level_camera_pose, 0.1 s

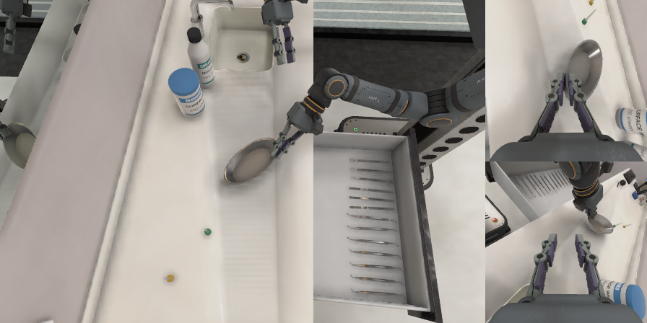R 94 657 582, 19 59 -78, -68 -49 -54, 34. L 66 751 327, -58 60 -55, -80 -56 24, 7. Camera 1653, -4 93 37, 100 5 0
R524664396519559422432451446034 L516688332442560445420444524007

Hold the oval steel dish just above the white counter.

L513685328440561448423437513000
